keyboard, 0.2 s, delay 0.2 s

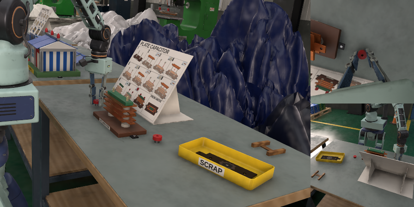R -206 424 1389, 0 100 1, -91 0 42, 28. Base. Camera 457, 3 29 96, 100 -9 0

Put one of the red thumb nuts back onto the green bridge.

> d8 r32 s13 q23 x28
